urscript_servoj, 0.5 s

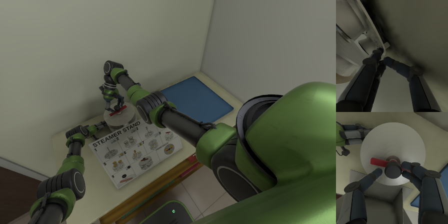R joints -6 59 34 39 -106 75, 733 -87 180, 0 0 -100, 47 -88 0, 42, tips 0 -30 145, 12 29 146, -12 29 146. L joints -7 41 31 12 -40 -85, 782 21 22, 41 -77 -48, 32 62 -72, 0, tips 0 -9 135, 12 -28 158, -12 -12 156. Torso joints 679. Base. Head -33 51. Camera 98 -41 838, 52 -34 -78, -54 -84 0
servoj([-0.1021, 1.0368, 0.5926, 0.6733, -1.8551, 1.3037]) # right
rq_move(170) # right
set_thumb([0.000, -0.030, 0.145]) # right
set_index([0.012, 0.029, 0.146]) # right
set_middle([-0.012, 0.029, 0.146]) # right
servoj([-0.1202, 0.7220, 0.5330, 0.2072, -0.6922, -1.4830]) # left
rq_move(255) # left
set_thumb([0.000, -0.009, 0.135]) # left
set_index([0.012, -0.028, 0.158]) # left
set_middle([-0.012, -0.012, 0.156]) # left
set_torso([0.679])
set_base([0.000, 0.000, 0.0000])
set_head([-0.5762, 0.8979])

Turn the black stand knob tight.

servoj([-0.0980, 0.9872, 0.6898, 0.6977, -1.8134, 1.4372]) # right
rq_move(194) # right
set_thumb([0.000, -0.023, 0.145]) # right
set_index([0.012, 0.023, 0.146]) # right
set_middle([-0.012, 0.022, 0.146]) # right
servoj([-0.1251, 0.7264, 0.5126, 0.1871, -0.6800, -1.4734]) # left
set_thumb([0.000, -0.011, 0.134]) # left
set_index([0.012, -0.010, 0.155]) # left
set_middle([-0.012, -0.010, 0.155]) # left
set_base([0.000, 0.000, -0.0001])
set_head([-0.5789, 0.8977])
